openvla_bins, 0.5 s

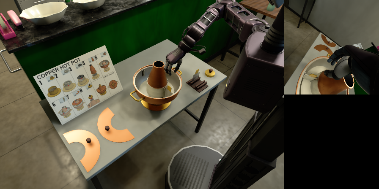R 148 -112 953, -4 68 73, -88 32 -35, 21, tips 12 23 104, 20 56 106, 6 56 105, -9 33 55, -18 33 50. Base. Camera 1694, 0 -66 -75

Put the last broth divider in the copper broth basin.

128 128 128 128 128 128 65 128 128 128 128 128 128 128 128 128 128 128 128 128 128 128 152 204 73
